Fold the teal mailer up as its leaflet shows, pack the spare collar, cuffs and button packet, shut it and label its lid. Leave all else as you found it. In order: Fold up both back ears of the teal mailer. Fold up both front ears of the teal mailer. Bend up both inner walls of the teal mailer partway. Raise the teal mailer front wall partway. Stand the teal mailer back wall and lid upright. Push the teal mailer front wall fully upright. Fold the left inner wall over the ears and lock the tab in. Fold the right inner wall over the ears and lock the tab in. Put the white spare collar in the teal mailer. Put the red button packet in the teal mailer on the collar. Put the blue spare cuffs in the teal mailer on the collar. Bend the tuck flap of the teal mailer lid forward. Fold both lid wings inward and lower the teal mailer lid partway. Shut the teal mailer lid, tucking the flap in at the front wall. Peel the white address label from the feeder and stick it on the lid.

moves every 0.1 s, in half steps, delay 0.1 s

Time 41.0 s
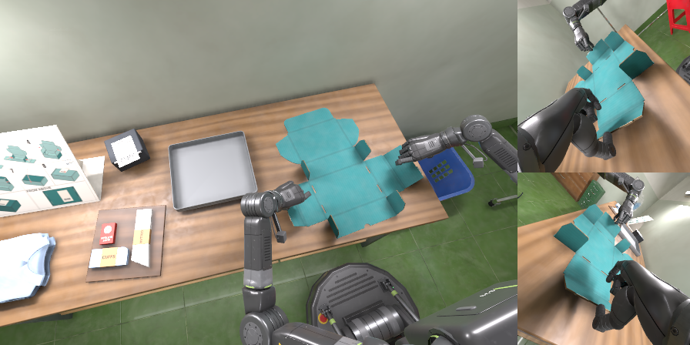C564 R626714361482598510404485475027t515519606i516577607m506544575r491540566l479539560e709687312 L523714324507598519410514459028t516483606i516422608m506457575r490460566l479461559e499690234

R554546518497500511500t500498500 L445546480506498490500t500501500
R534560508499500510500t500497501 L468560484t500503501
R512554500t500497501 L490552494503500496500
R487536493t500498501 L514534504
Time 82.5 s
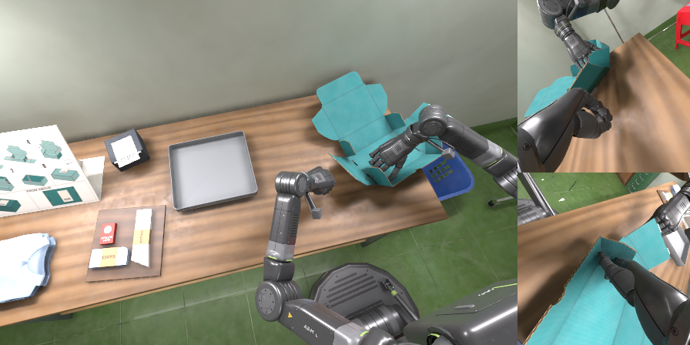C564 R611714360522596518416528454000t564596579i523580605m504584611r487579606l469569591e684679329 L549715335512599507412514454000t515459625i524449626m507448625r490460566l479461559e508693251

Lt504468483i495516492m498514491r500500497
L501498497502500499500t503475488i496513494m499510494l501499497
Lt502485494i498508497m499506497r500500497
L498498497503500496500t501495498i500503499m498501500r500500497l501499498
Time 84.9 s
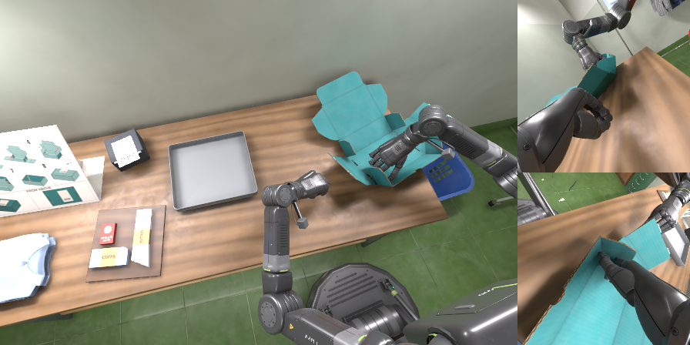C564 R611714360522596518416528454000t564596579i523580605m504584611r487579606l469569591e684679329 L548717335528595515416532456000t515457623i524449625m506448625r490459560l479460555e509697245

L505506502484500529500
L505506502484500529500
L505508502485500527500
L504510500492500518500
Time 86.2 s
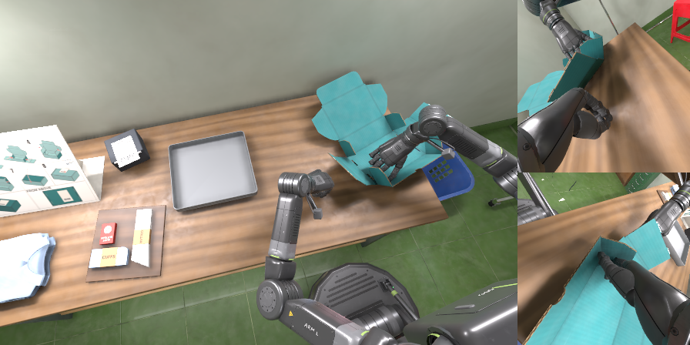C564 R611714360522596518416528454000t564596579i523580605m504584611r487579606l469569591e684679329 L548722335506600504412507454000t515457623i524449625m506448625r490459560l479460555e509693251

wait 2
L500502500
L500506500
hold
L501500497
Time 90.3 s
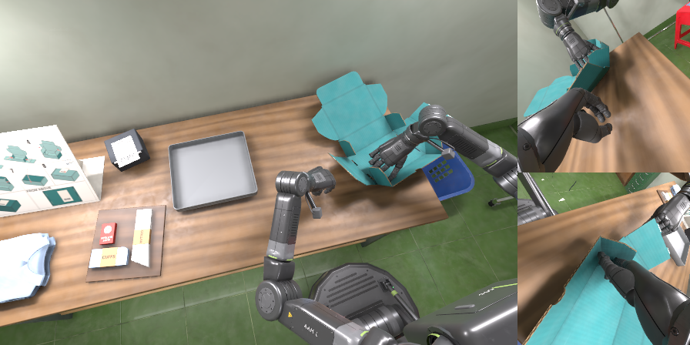C564 R611714360522596518416528454000t564596579i523580605m504584611r487579606l469569591e684679329 L549715335512599507412513454007t515464624i524441625m506443625r490460566l478461559e508693251

L499498498501500497500t500495500i500505500m500505500
Lt500495500i500505500m500504500
Lt500499500i500501500m500501500l501500500
L501498497502500499500t501488496i499506498m499506497r500500499l501500499
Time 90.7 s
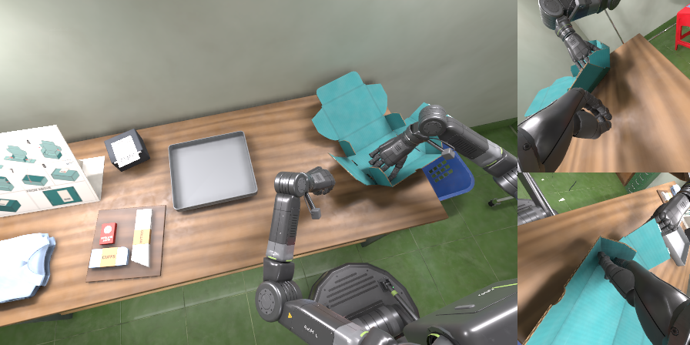C564 R611714360522596518416528454000t564596579i523580605m504584611r487579606l469569591e684679329 L549715335513599507412515454000t516459625i524447626m506449626r490460566l478461559e508693251

Lt503474488i497513495m499513493r500500497l501500497
Lt505461477i495519490m498519488
L499498498501500497500t504469483i496516492m500514491r500500497
L499498498502500495500t503483491i496512494m501505497r500500497l501499498
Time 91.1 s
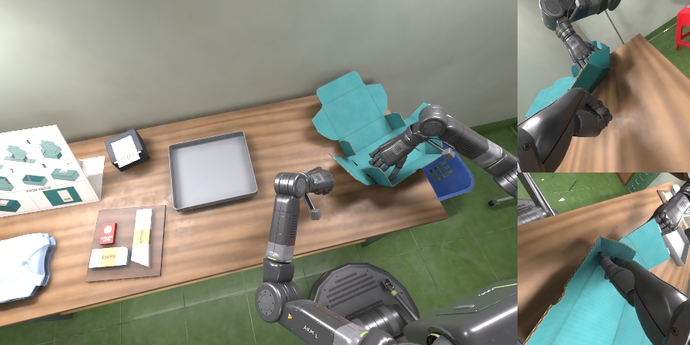C564 R611714360522596518416528454000t564596579i523580605m504584611r487579606l469569591e684679329 L549715335514599508413516454000t515444619i523450624m505460619r490460563l479461556e508693250

L498500497503500494500t501497498i499506498m500497502l501499498
L498500497505500493500t501505501i503502500m500492505r500500497l500500498
L498498497505500493500t499510502i502498501m500490505r500500497l500500498
L497498499504500491500i501498501l500500498
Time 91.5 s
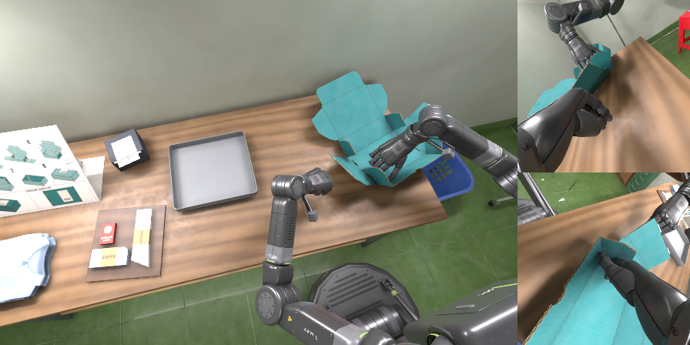C564 R611714360522596518416528454000t564596579i523580605m504584611r487579606l469569591e684679329 L549715335519598510414521455000t515446619i525449625m505459619r491460559l479460554e508694249

L499500498504500491500r499499499l500499499
L499500498506500490500t497509502r499498500l500499500
L498498497506500490500i501499501m499491506r499499501l500500501
L498500497504500491500t497509502m499490506
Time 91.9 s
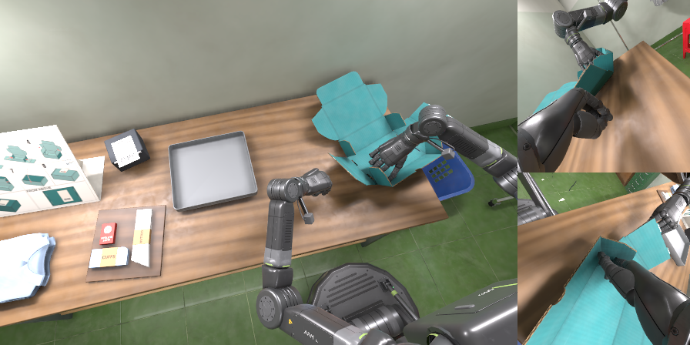C564 R611714360522596518416528454000t564596579i523580605m504584611r487579606l469569591e684679329 L548715335525596514415529456000t515448618i525449626m505460618r490459559l478459553e509696247

L498500497505500493500r500500501l500501501
L499498498505500493500i500498500r500500501
L499498498504500491500m498490507
L498500497504500491500t497508502i501498500l501500501
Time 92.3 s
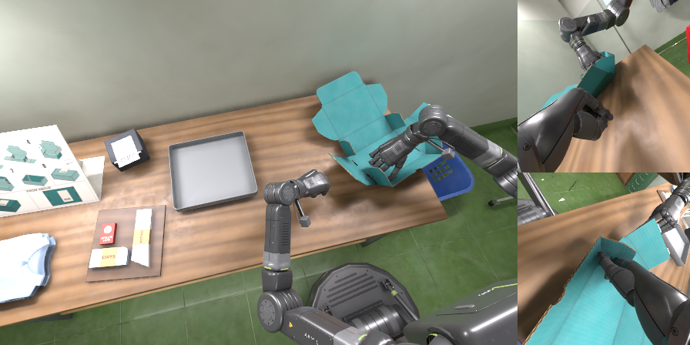C564 R611714360522596518416528454000t564596579i523580605m504584611r487579606l469569591e684679329 L548716335531594517417535456000t515449618i526449626m505460618r490459560l478460554e509697245

L498500497504500491500t497508502m498489507
Lt497508502
Li502496501
Lt496508502m497488507
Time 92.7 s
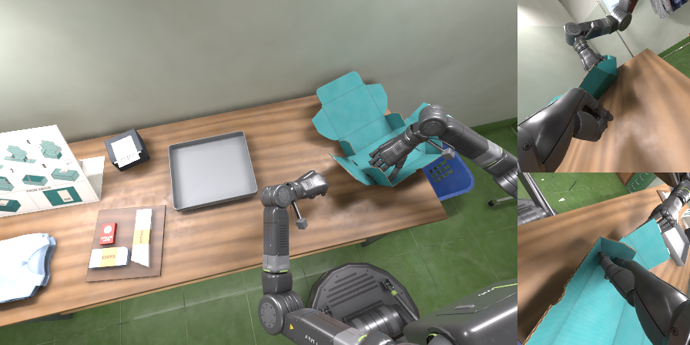C564 R611714360522596518416528454000t564596579i523580605m504584611r487579606l469569591e684679329 L548716335534592518419539457000t516450617i526449626m505461618r490459560l479460555e510698244

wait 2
L502502499497500511500
L504506500489500522500i502496501
L505508502486500528500t495508502
L505506502484500529500
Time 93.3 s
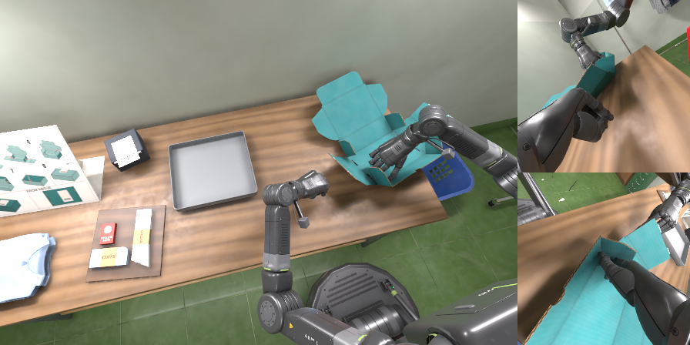C564 R611714360522596518416528454000t564596579i523580605m504584611r487579606l469569591e684679329 L548717335526596514415529456000t516450617i527449626m505461618r490459560l479460555e509696247

L505506502486500528500m497489507
L505506502487500526500t495508502
L504510500492500518500
L502510499i500499500
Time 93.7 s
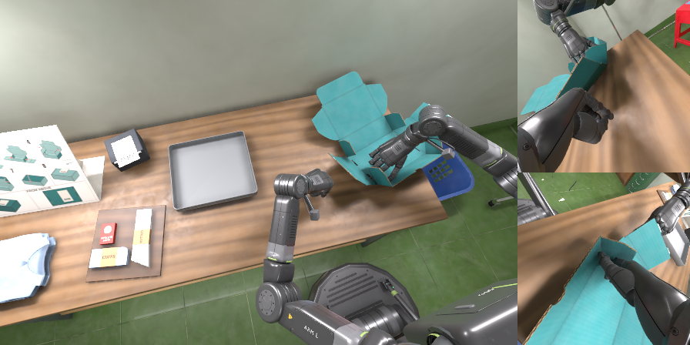C564 R611714360522596518416528454000t564596579i523580605m504584611r487579606l469569591e684679329 L548719335508600505412509454000t513456618i528447626m502450625r490459560l479460555e509693252

L501508497t498511502m500498501r500501506l500501505
Lt500509502i499500500m501499500
Lt501508502m502499500
Lt502504502i499498500m502500500
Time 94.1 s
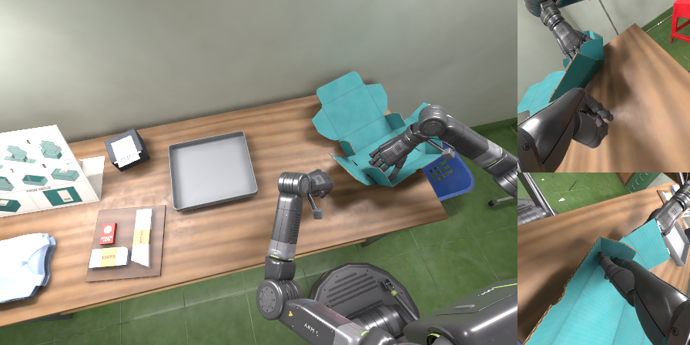C564 R611714360522596518416528454000t564596579i523580605m504584611r487579606l469569591e684679329 L548721335506600504412507454001t511465620i526450626m502448626r490460566l478461559e509693252

Lt502502502i499499500
Lt502504502m501499500
L499502498t502498500i500501500m501502498r500500499l501500499
L499504498t502491498i499502499m501504497r500500497l501500497
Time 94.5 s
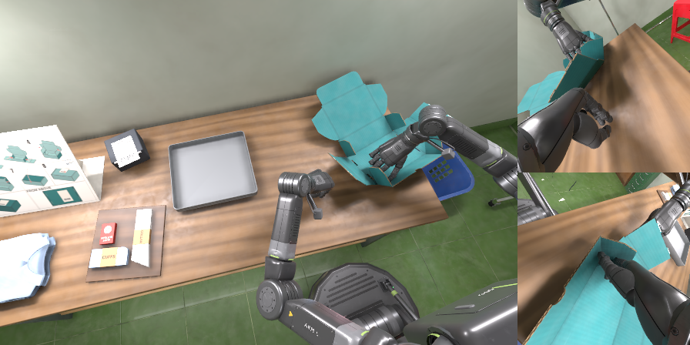C564 R611714360522596518416528454000t564596579i523580605m504584611r487579606l469569591e684679329 L548721335506600504412507454004t513469623i523453625m504448626r490460566l478461560e509693251

L501504497t502489497i499503498m500505497
L502500499t501492498m500503498r500500497l501500497
Lt501496499i499502499r500500497l501500497
Lt500505502i500498501m501497502r500500497
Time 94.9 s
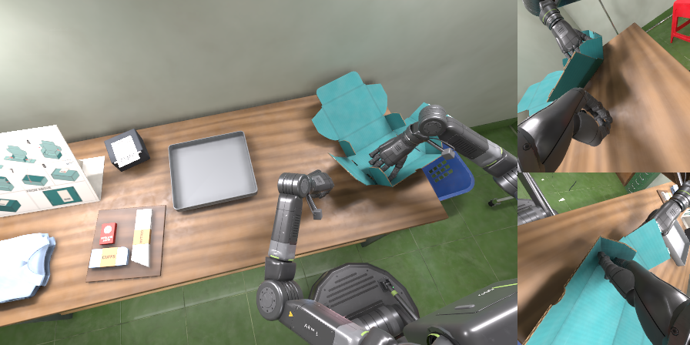C564 R611714360522596518416528454000t564596579i523580605m504584611r487579606l469569591e684679329 L548722335506600504412507454000t515462621i523453624m505452623r490460563l479461557e509693251

Lr500500497l500500498
L501502497t501504502r500499498l500499499
L501504497t501498500i499502499m500501499
L501504497t501492498i499504498m500504498l500499499
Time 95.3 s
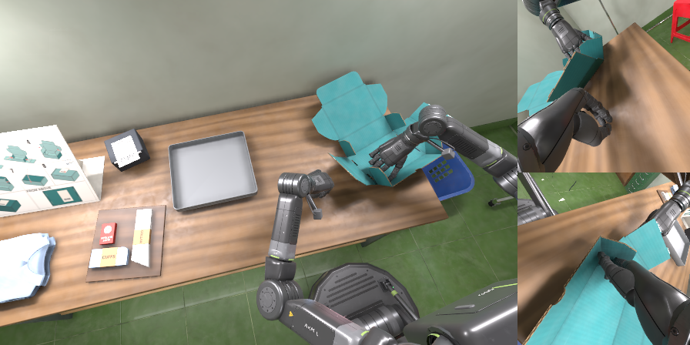C564 R611714360522596518416528454000t564596579i523580605m504584611r487579606l469569591e684679329 L548722335506600504412507454001t515466623i523452625m506449625r490460560l479460554e509694251

Lr500499498l500499498
Lm500502499
Lt500503501i500499501m500498501r500499498l500499498
Lr500499500l500499500
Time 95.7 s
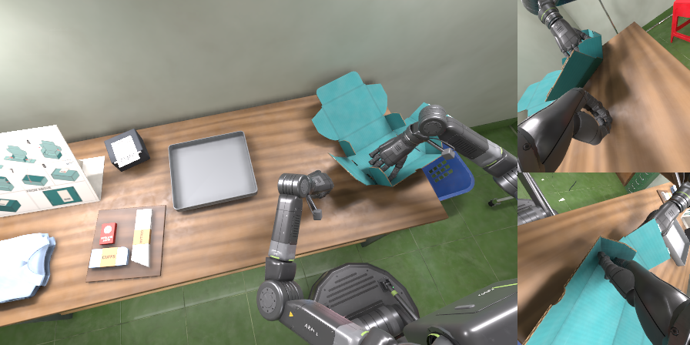C564 R611714360522596518416528454000t564596579i523580605m504584611r487579606l469569591e684679329 L548723335506600504412507454000t515463622i523453624m506452623r490459558l478459552e509694251

R502500499 L498480497t500504502i500497501m501496502l500500501
R508508502 L493446495t500506501i501490501m501490502r500500503l500500503
R515514506 L482418489t500510501i501483501m501483501r500501503l501502505
R518516508 L472410483t500510500i501481500m500482500r500502507l500501503
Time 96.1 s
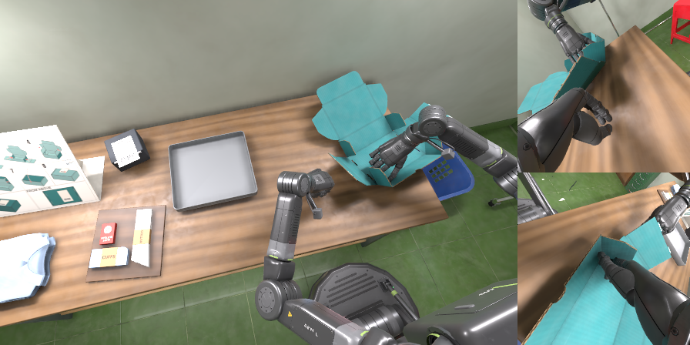C564 R613716361522596518416528454000t564596579i523580605m504584611r487579606l469569591e685679328 L547714334506600504412507454012t515469624i524444626m507442625r490459560l478459555e507691252

R519514510 L459418477499500498500i500486500l500501502
R520514512 L445422471500502496500t500503500l500500502
R520512512 L435430466502502495500
R520510512 L431432463r500500501
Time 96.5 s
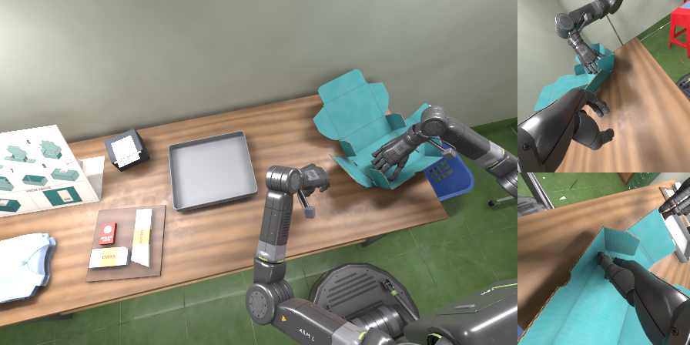C564 R616719363522596518416528454000t564596579i523580605m504584611r487579606l469569591e687680327 L537699329508600505411509454031t515476624i524430626m506430625r490460565l478460558e501684249

R522510511 L431432463501502497500l500500501
R523512512 L433432462500502496500
R523512512 L431432463502502495500
R520512512 L433436462l501501501
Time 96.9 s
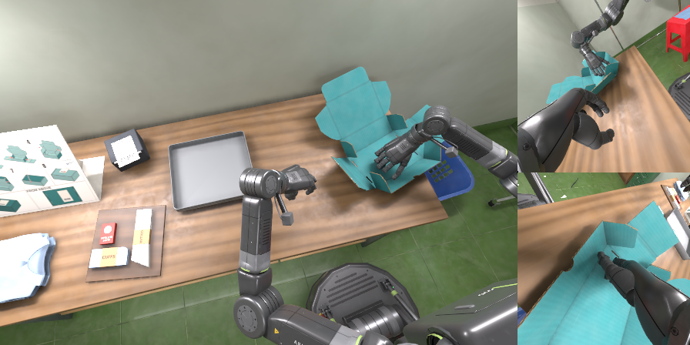C564 R621722366522596518416528454000t564596579i523580605m504584611r487579606l469569591e689680326 L523686321511599506411513455032t515476624i524430626m506430625r490460566l478460559e495678244

R517508509 L447448470501502497500
L472472483
hold
hold
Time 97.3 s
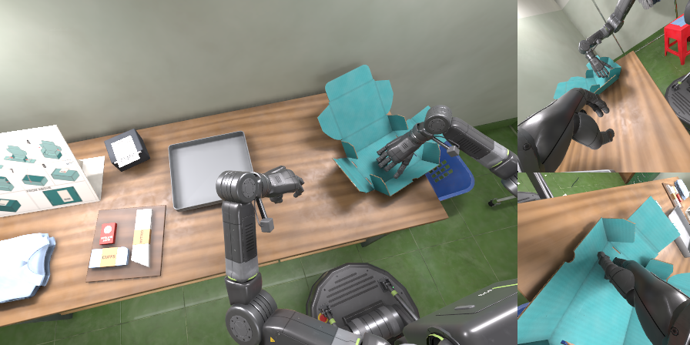C564 R623723367522596518416528454000t564596579i523580605m504584611r487579606l469569591e690680326 L516679318513599506411514456032t515476624i524430626m506430625r490460566l479461559e492674242

hold
hold
R502502499
R502508499
R502512499
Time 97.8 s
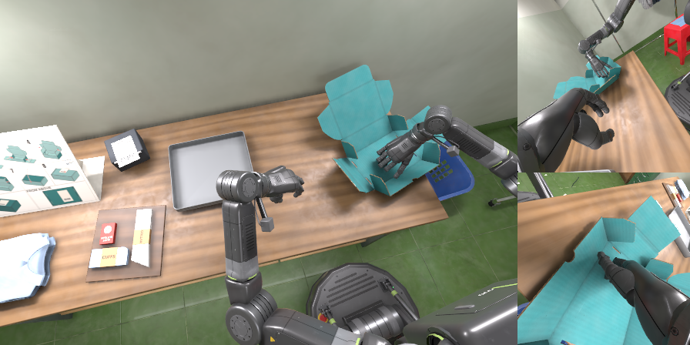C564 R623724368522596518416528454000t564596579i523580605m504584611r487579606l469569591e690680326 L516679318513599506411514456032t515476624i524430626m506430625r490460566l479461559e492674242

R501512497
R501510497
R501510497
R502510499
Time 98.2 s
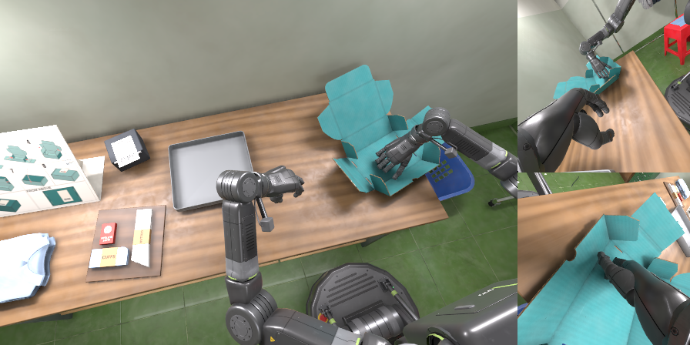C564 R622726367521596519416528454000t564596579i523580605m504583610r487579606l469569591e690681325 L516679318513599506411514456032t515476624i524430626m506430625r490460566l479461559e492674242

R502498499
hold
Rm501502501
hold
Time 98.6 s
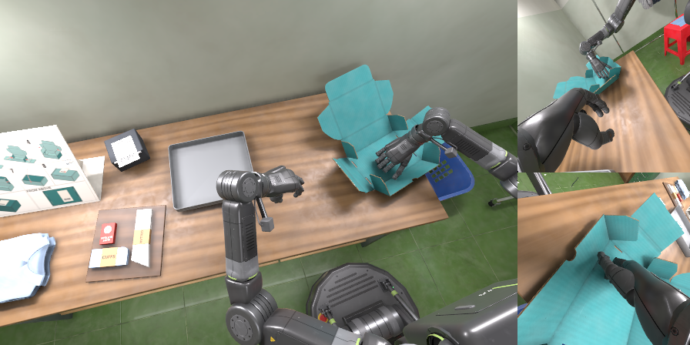C564 R622725368521596518416527454000t564596579i523580605m505584611r487579606l469569591e690681326 L516679318513599506411514456032t515476624i524430626m506430625r490460566l479461559e492674243

Rm500502501
hold
R499500494
R488502486
R476504477500502500500
R463504468500504500500
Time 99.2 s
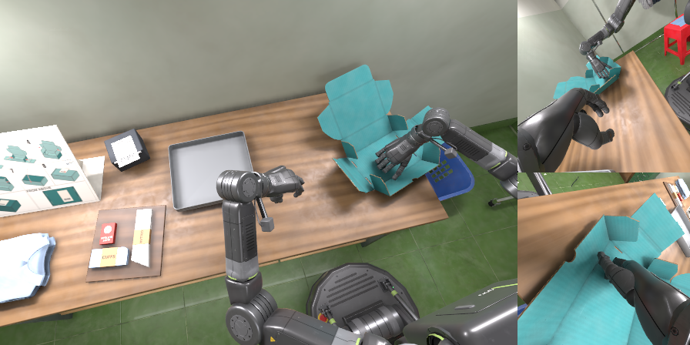C564 R621726366521596518416528454000t564596579i523580605m505583611r487579606l469569591e689682325 L516679318512599506411514456032t515476624i524430626m506430625r490460566l479461559e492674243

R457502465499504498500
R456502463501504497500m500504502
R457502465501504497500
R455502461500506500500m501505502
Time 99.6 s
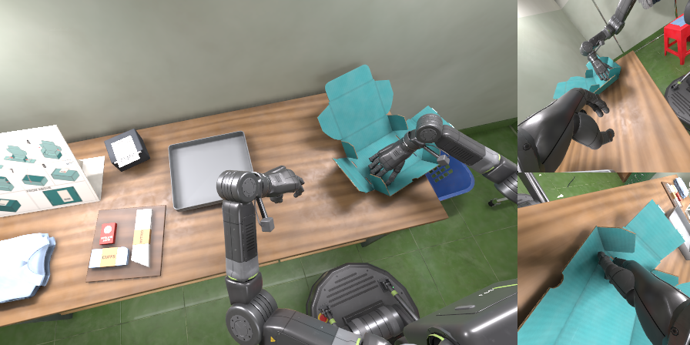C564 R613726360522596518414528457000t564596579i523580605m505582611r487579606l469569591e686684325 L516679318513599506411514456032t515476624i524430626m506430625r490460566l479461559e492674243

R455502461
R455504461500504500500m501506502
R456502463501504497500
R456502463501504497500m500506502
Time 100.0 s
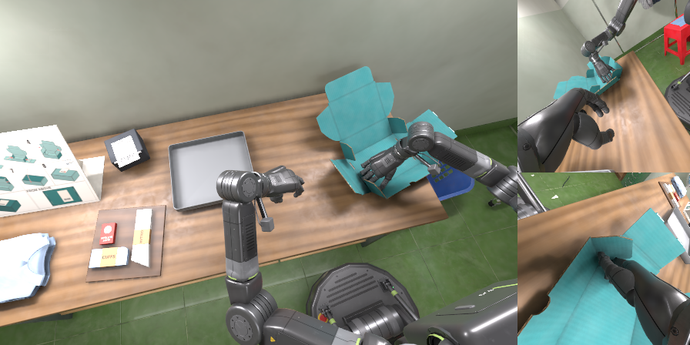C564 R605726353522596517413527460000t564596580i523580605m505582611r487579606l469569591e681686325 L516679318513599506411514456032t515476624i524430626m506430625r490460566l479461559e492674243

R456504463501504497500
R456504463500504500500m499506502
R456504463500506500500
R456504463
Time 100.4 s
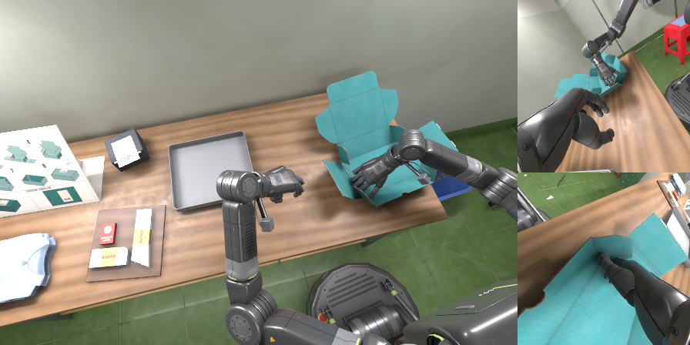C564 R596725346523596516411527462000t564596580i523580605m505583611r487579606l469569591e675688325 L516679318513599506411514456032t515476624i524430626m506430625r490460566l479461559e492674243

R456504463501504497500m500507502
R458504462501504497500
R458504462499504498500
R458504462499504498500
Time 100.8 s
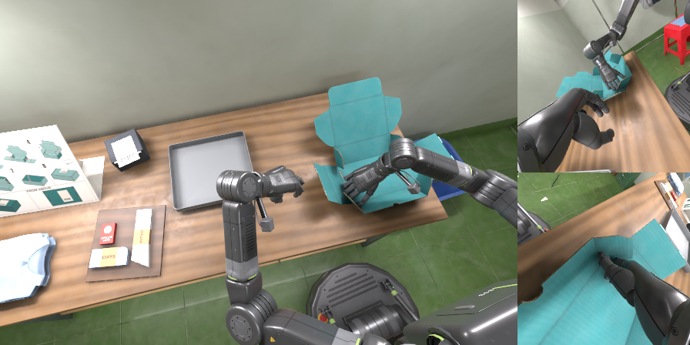C564 R587725339523596516410527466000t564596580i523580605m505584611r487579606l469569591e668690324 L516679318513599506411514456032t515476624i524430626m506430625r490460566l479461559e492674243

R463504468499504498500
R478504478
hold
hold
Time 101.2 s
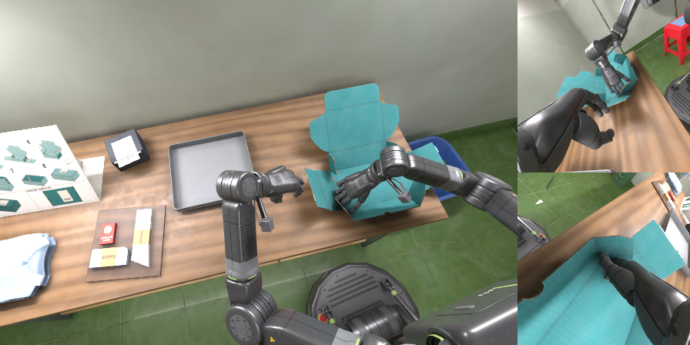C564 R581725335524596514409527468000t564596580i523580605m505584611r487579606l469569591e664690323 L516679318513599506411514456032t515476624i524430626m506430625r490460566l479461559e492674243

R485498497
R471490498
R461472499
R464452502m500502500
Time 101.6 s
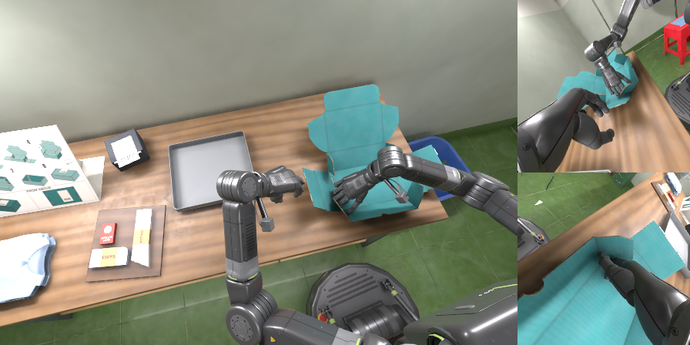C564 R578724334524596514410527467000t564596580i523580605m505589613r487579606l469569591e659689324 L516679318513599506411514456032t515476624i524430626m506430625r490460566l479461559e492674243

R469430502m500499499
R478420501m500496499
R483414503m500495499e472450523
R492414502m500496499e485438531
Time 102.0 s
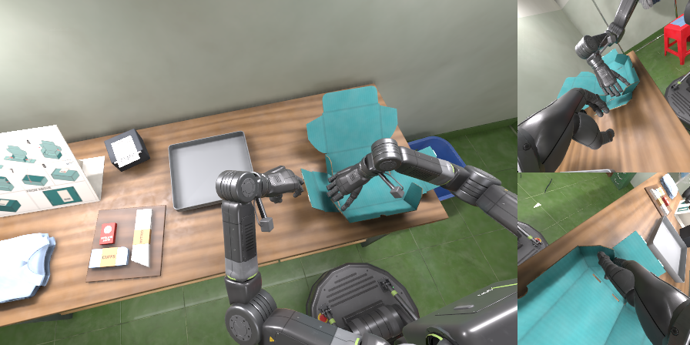C564 R572711335524596514410528467000t564596580i523580605m505587612r487579606l469569591e652682327 L516679318513599506411514456032t515476624i524430626m506430625r490460566l479461559e492674243

R523420503498504505500e519450530
R559430503496508509500
R593444502495510512500
R607456499495510512500
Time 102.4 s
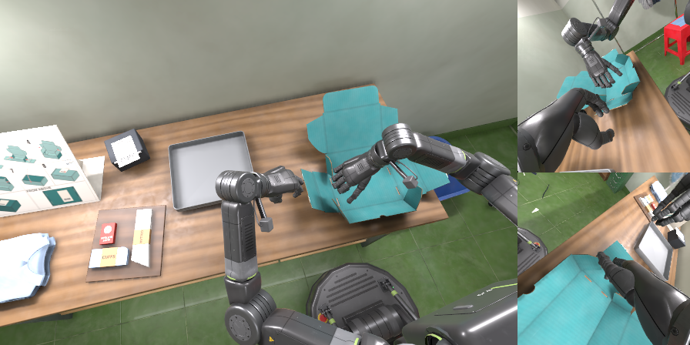C564 R577696336521597512408524470000t564596580i523580605m505584611r487579606l469569591e661675332 L516679318513599506411514456032t515476624i524430626m506430625r490460566l479461559e492674243

R612464499493512513500
R610466500492512511500 L508498498
R594476500494510510500 L540504502499504503500
R578488500495508507500 L579510506498508505500
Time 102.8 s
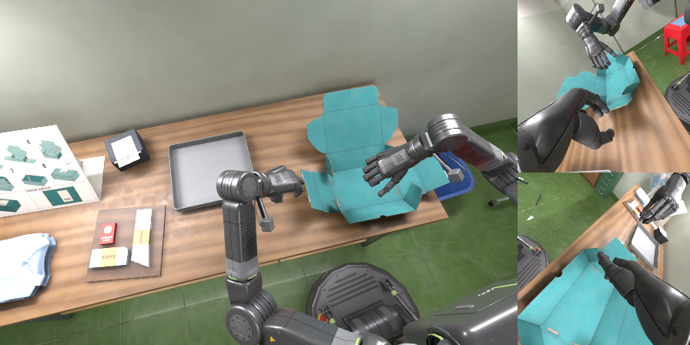C564 R599689336513599507404514476000t564596580i523580605m505584611r487579606l469569591e682677330 L517679318513599506411514456032t515476624i524430626m506430625r490460566l479461559e492675243

R566496499495506507500 L602514509498510508500
R565496502497506506500 L606514509496508509500
R564494500497506506500 L606512509498508508500
R564494500497506506500 L607512506497510506500
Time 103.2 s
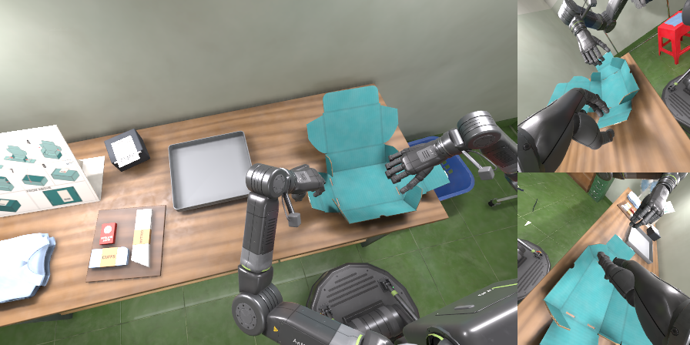C564 R612688336508600505402509481000t564596580i523580605m505584611r487579606l469569591e696678325 L536682320507600503408508461032t515476624i524430626m506430625r490460566l479461559e497678251

R564494499495506507500 L604512506497510506500
R564494499495506507500 L605512507497510506500
R564494499497506506500 L602512506498508508500
R559494499497506506500 L597512505499508507500
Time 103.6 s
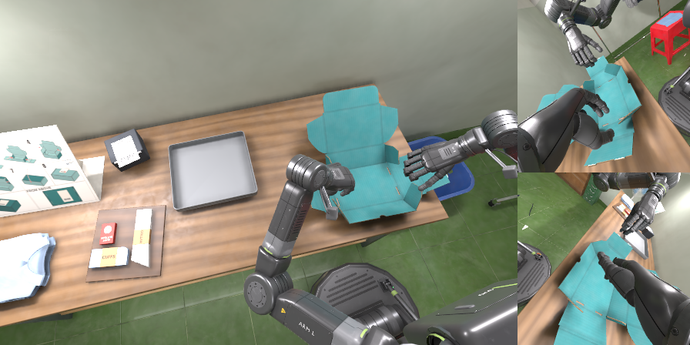C564 R624687336503600501401503484000t564596580i523580605m505584611r487579606l469569591e710677318 L556685322503600500405502468032t515476624i524430626m506430625r490460566l479461559e505680261

R540496498 L564508503
L525502500500502500500
hold
hold
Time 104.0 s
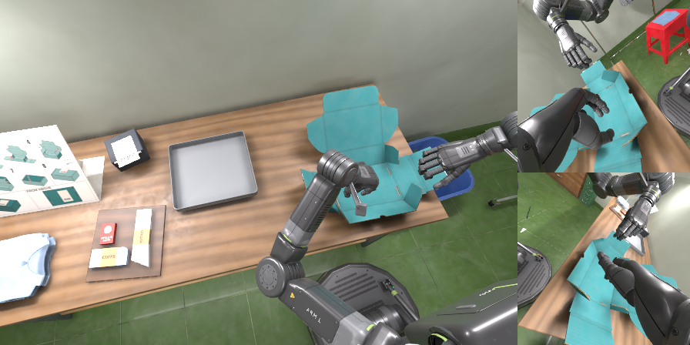C564 R631687336500600500401500487000t564596580i523580605m505584611r487579606l469569591e715676315 L567687323500600500404499470032t515476624i524430626m506430625r490460566l479461559e509681265

hold
hold
hold
hold
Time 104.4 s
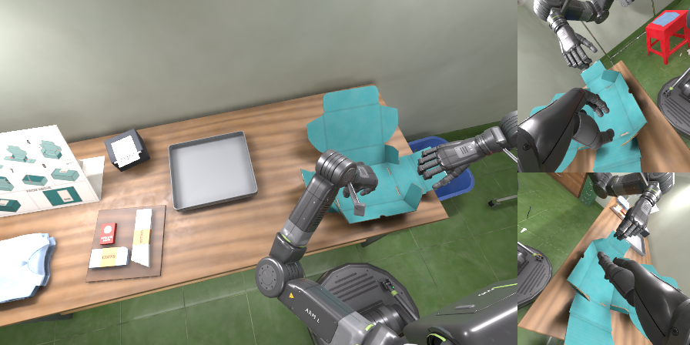C564 R631687336501600500401501487000t564596580i523580605m505584611r487579606l469569591e715676315 L567687323500600500404500470032t515476624i524430626m506430625r490460566l479461559e508681265

hold
hold
Rt507491506i500503506m500501501r500499500
Rt512464523i500511516m500506506r500489496l500496499
Rt497433540i500520519m501510510r501473484l502487496
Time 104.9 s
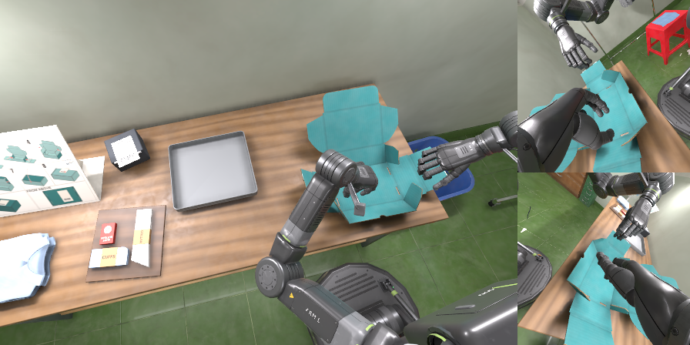C564 R631687336501600500401501487000t571586587i523585613m505586613r487576605l469568591e715676315 L567687323500600500404500470032t515476624i524430626m506430625r490460566l479461559e508681265

Rt460412539i500521512m501517512r503465473l507474480
Rt445425523i500510504m501516508r503475469l509475475
Rt455453506i500504500r502488478l509484475
Rt479478497i500501500
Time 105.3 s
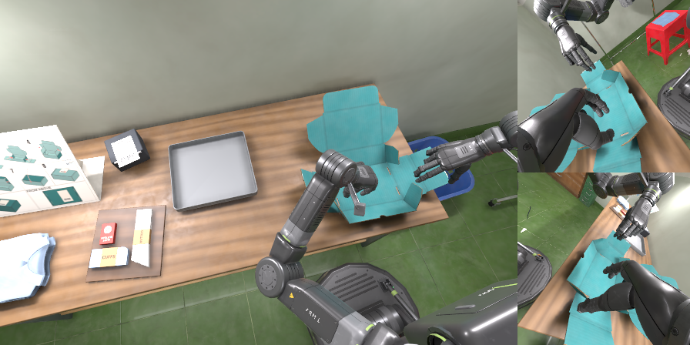C564 R631687336501600500401501487094t526496625i523604625m506605625r490542572l477540567e715676315 L567687323500600500404500470032t515476624i524430626m506430625r490460566l479461559e508681265

Rt489492497r500499494l502499494
Rt493503500i500497500m500497500r500499496l501500497 L500500496
R498502497t495511501i500491501m500491500 L500502496
R494506494500502500500t498515501i500487501m500488500 L498506497
